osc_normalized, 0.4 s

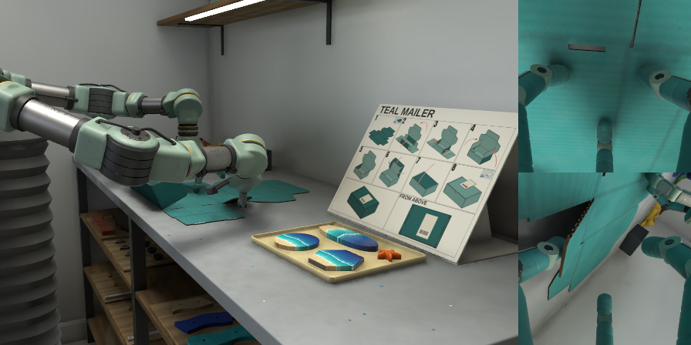R 656 -163 61, 31 84 -44, 15 41 90, 80, tips 0 -48 147, 42 24 146, -41 24 147. L 602 73 17, -1 0 -100, 83 56 -1, 76, tips 0 46 146, 40 -23 146, -40 -23 146. Base. Camera 83 -1383 330, 45 88 -18, 89 -46 0

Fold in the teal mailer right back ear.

[0.002, 0.201, 0.197, -0.007, 0.003, -0.001, -0.13, 0.000, 0.000, 0.000, 0.000, 0.000, 0.000, 0.000, 0.000, 0.000, 0.000, 0.000, 0.000, 0.000, 0.000, 0.000, -0.07, 0.000, 0.000, 0.000, 0.000, 0.000, 0.000, 0.000, 0.000, 0.000, 0.000, 0.000, 0.000]
